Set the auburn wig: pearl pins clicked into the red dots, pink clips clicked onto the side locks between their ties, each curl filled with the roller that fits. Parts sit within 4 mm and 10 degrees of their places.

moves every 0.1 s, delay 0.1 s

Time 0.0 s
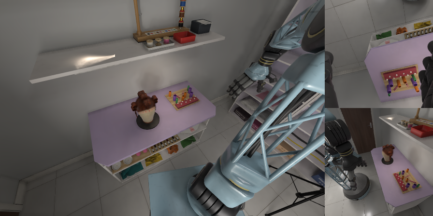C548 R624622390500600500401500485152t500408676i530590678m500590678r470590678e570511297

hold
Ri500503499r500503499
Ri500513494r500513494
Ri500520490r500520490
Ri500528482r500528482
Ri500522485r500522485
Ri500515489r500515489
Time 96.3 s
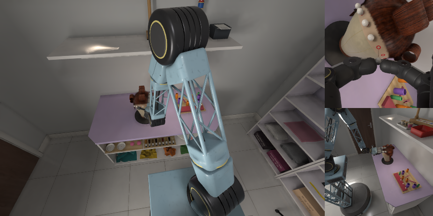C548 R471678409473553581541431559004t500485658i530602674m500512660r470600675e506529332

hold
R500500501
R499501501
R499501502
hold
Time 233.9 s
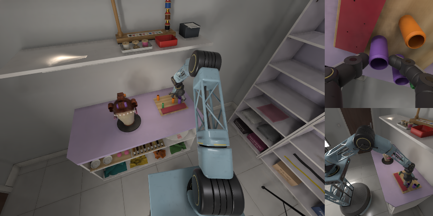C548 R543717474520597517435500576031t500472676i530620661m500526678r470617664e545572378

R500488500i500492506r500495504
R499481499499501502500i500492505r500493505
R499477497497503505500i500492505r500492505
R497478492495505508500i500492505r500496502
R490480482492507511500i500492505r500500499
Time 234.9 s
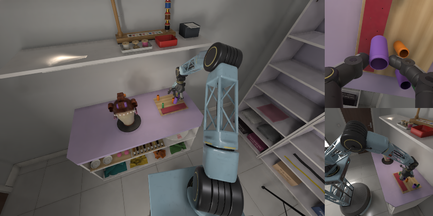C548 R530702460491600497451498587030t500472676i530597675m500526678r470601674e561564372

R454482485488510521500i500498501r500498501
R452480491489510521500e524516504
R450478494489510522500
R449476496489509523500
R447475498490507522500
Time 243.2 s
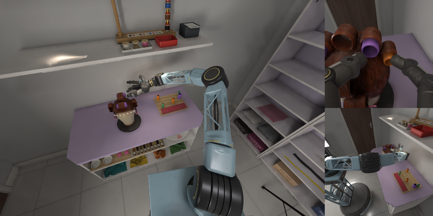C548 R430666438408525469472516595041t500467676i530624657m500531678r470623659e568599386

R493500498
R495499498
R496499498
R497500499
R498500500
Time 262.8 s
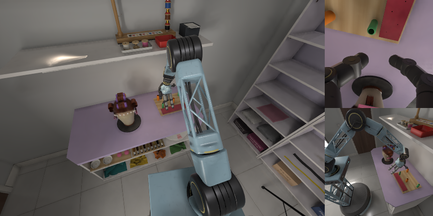C548 R499698451485599497549505413035t500470675i530625657m500528678r470625657e517554363

R501524515503498488500
R500514507502499493500
R499506501501500497500
hold
hold
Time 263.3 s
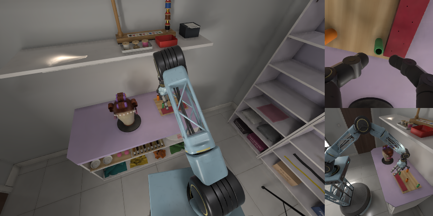C548 R500706457500600500552500414035t500470675i530625657m500528678r470625657e504565367

hold
hold
R500509500
R500518501
R500522501
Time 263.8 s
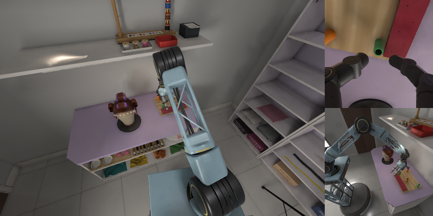C548 R499709457500600500551500414035t500470675i530625657m500528678r470625657e504566368

R501518500
R501513499
R501511500
R500507500
hold
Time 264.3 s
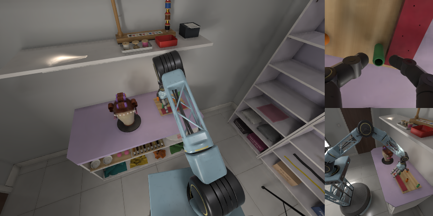C548 R500717457500600500551500414035t500470675i530625657m500528678r470625657e503571371

hold
hold
Rt500501500m500499500
Rt500504500m500496500
hold
Rt500504500m500496500
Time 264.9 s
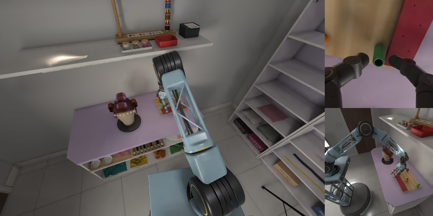C548 R499717457500600500551500414031t500472675i530625657m500526678r470625657e503571371

Rt500504500m500496500
Rt500504500m500496500
Rt500504500m500496500
Rt500504500m500496500
Rt500504500m500496500
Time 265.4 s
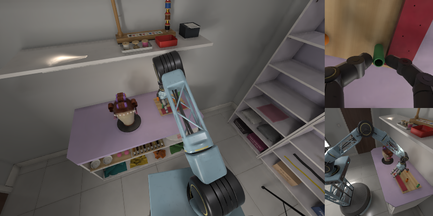C548 R499717457500600500551500414020t500477675i530625657m500521678r470625657e503571371

Rm500496500
Rt500503499i500499501m500494498r500498502
Rt500507497i500495504m500487495r500494505
R500498500t500511496i500491507m500482492r500493506
R500491500i500492507r500492506
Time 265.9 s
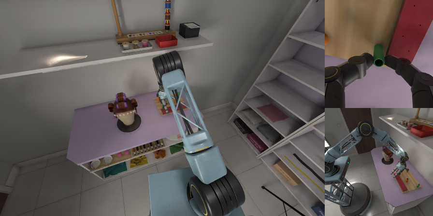C548 R499717457500600500551500414016t500479675i530622660m500518678r470622659e503571371

R500483500501500500500t500511496i500492506m500482493r500492506
R499478497505500500500i500492506r500492506
R497477493510499501500i500492506r500492505
R492475485515498502500i500492505r500492505e496459469
R488475477519498503500i500493504r500492505e494455462
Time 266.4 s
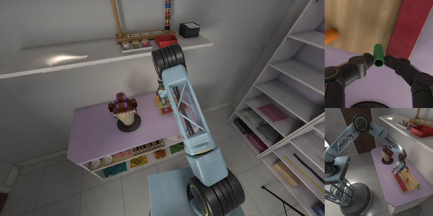C548 R499707456499599511552510415015t500479675i530610669m500518677r470610668e503562365

R484478472520499503500i500497502r500492505e495458461
R483482470520499503500i500495502r500492505e502464466
R482487471519498503500i500495502r500491504
R483489472518498503500i500497502
R482490473518498503500i500495502r500495502
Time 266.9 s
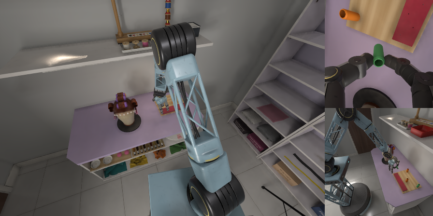C548 R489697441492589546553543427015t500479675i530601674m500518677r470598675e505541347

R478490474518498504500
R473489475519498505500i500498501
R472489476519498505500i500497501
R470491476520497506500
R469492475520497507500
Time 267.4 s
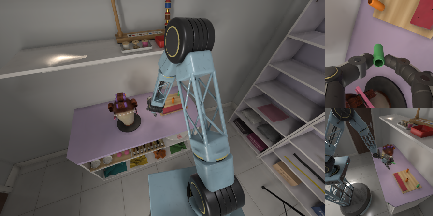C548 R476691428485567573552568448015t500479675i530597675m500518677r470594676e516536347

R471494473520498507500
R472496470519498507500
R475498469519498507500e463533517
R479500468519498508500e459539517
R481502466519499508500
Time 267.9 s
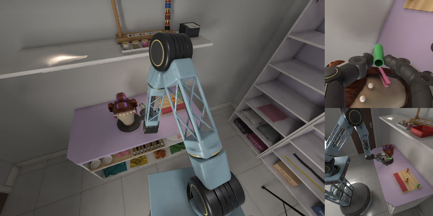C548 R461687412475535590544587478015t500479675i530595676m500518677r470594676e504548354

R481504467518499507500
R480505471517499507500
R482505487515500506500
R485504504511500505500
R491503510507500503500
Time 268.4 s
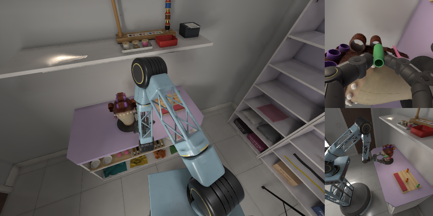C548 R451687400471505596533594506015t500480675i530595676m500518677r470594676e484570361

hold
hold
hold
hold
hold
hold
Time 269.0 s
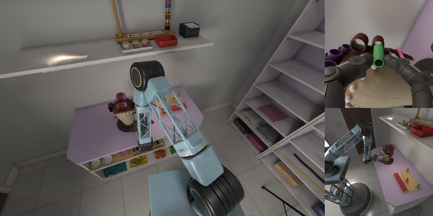C548 R450688402471500596532594510015t500480675i530595676m500518677r470594676e481575362

hold
R499500501
hold
R500500500
hold
R500500500
R498500502499500500500
R496500504499501500500
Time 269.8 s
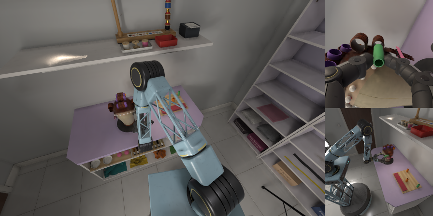C548 R449688402471500596532594509015t500480675i530595676m500518677r470594676e481575362

R496499504499501500500
R497500505499501500500
R499500505e499497498
R499500505
R499499505
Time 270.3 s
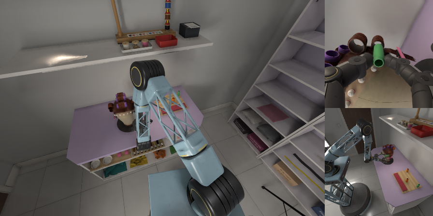C548 R448688405472502596532595508015t500480675i530595676m500518677r470594676e482574361

R499500506
R499500506
R498500505
R498500505
R499500506
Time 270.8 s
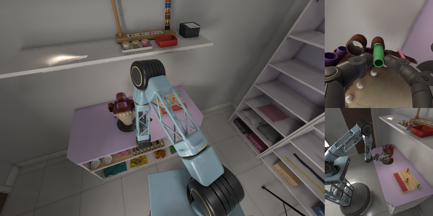C548 R447688408472502596532595508015t500480675i530595676m500518677r470594676e482574362

R499500506
R499499505
R498500505
R498500505
R499500504
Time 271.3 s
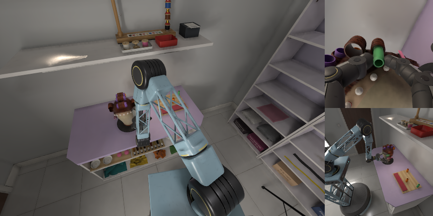C548 R446688411472502596532595508015t500480675i530595676m500518677r470594676e483574362

hold
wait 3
Rt500509497m500486495
Rt500504499m500495499
Rt500499500m500501500
hold
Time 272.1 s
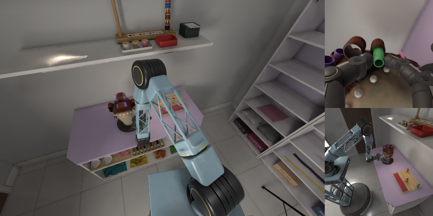C548 R446688411472502596532595508015t500479675i530595676m500518678r470594676e483574362

Rt500499500m500500499
Rt500499500m500500499
Rt500497500m500502500
Rm500502500
hold
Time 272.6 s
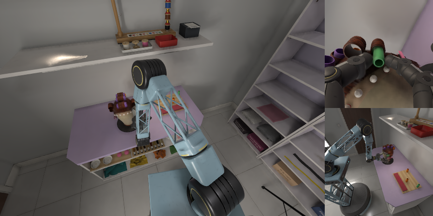C548 R446688411472502596532595508020t500477676i530595676m500520677r470594676e483574362

Ri500514493m500502500r500514493
Ri500517491r500517491
R502500495t500499500i500517490r500517490
R504500488i500516489r500516489
R505501485i500514489r500514490
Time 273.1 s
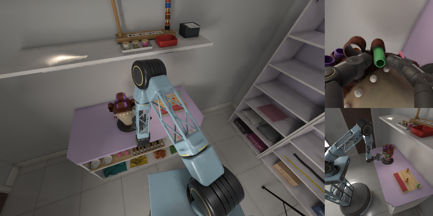C548 R446688411472502596532595507024t500475676i530610669m500523678r470609669e483574362

R505504486r500511492e493505499
R506508489i500506495r500506495
R505511493
R504512499r500501499
R502510504r500502498
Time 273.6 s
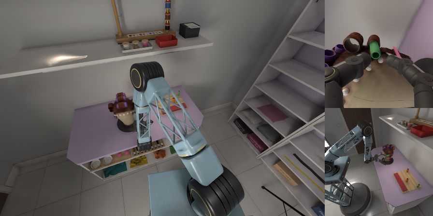C548 R449691404472502596532595507025t500474676i530624657m500523678r470623659e481578363

R499504510r500503497
R496499516
R496497517
R496497515
R497498511
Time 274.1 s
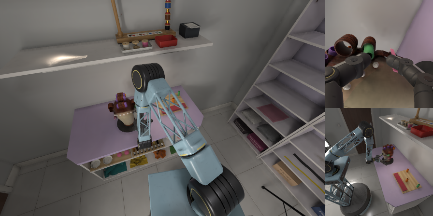C548 R448693410472501596532595508026t500474676i530625657m500523678r470622659e482579364

R498499508
R499499505e499498498
R500500501t500501500
R502500492
R505500484
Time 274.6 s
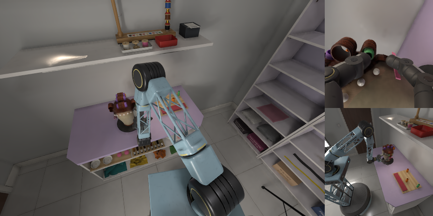C548 R447693414472502596532595508026t500474676i530625657m500523678r470622659e482578364

R506499480
R506499480
R504500487
hold
hold
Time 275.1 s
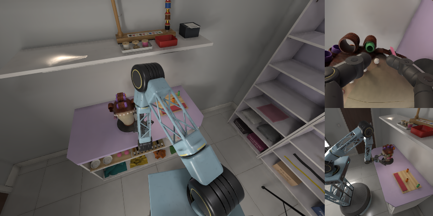C548 R449692405472502596532594507025t500474676i530625657m500523678r470622659e481579364

hold
R507498500498500499500t500498500m500502500e504491498
R515496503494499498500t500495500m500506500e512481496
R522493517491499498500t500492500m500509500
R525492533488499497500
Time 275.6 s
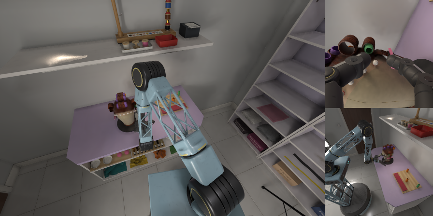C548 R452692405472506596533594504028t500473676i530625657m500525678r470622659e484575363

R527492543485499496500
R528492546483499496500
R529493545482500495500e545455484
R529494544482500495500e539460482
R529495542482500495500e536467483
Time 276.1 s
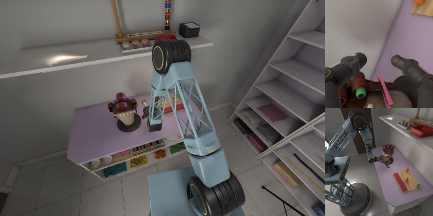C548 R467689427473533590539590479042t500467676i530625657m500532678r470622659e507553359

R532497541482501495500
R534499539481502495500
R534501536480502495500
R535503534480503495500e527493499
R537505531480504495500e522499503
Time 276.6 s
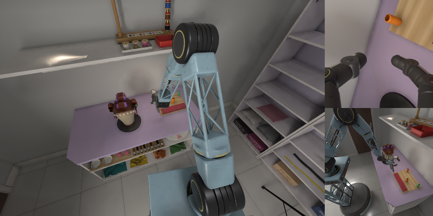C548 R484688448479563575545574450042t500466676i530624657m500532678r470622659e524541353

R536506528480504495500e505503504
R533507525480503496500
R532508524481504497500
R533509524481505496500e464521512
R535511523480505496500e471530519
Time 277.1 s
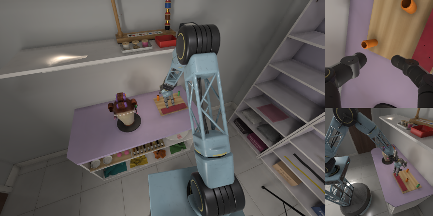C548 R504693463489587548545548425042t500466676i530624657m500532678r470622659e523544356

R537514522479505496500e481538526
R533517520480505496500e491544531
R530519517481505496500
R523521512483505497500
R515522508487504498500
